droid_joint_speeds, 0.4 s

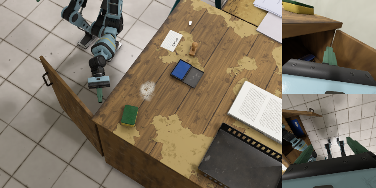R joints 138 5 -66 82 -81 116 -98, 483 13 1004, 1 0 -100, 0 -100 0, 110. L joints 50 6 17 89 140 32 40, 648 517 682, 77 61 -18, 61 -79 -4, 0. Torso joints 254. Camera 1193 1041 2216, -40 -21 -89, -53 85 3

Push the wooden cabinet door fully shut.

[-0.06, -0.02, -0.02, -0.09, -0.01, -0.01, -0.07, 0.00, -0.04, 0.02, -0.03, -0.04, -0.02, 0.01, 0.03, 1.00, 0.089]
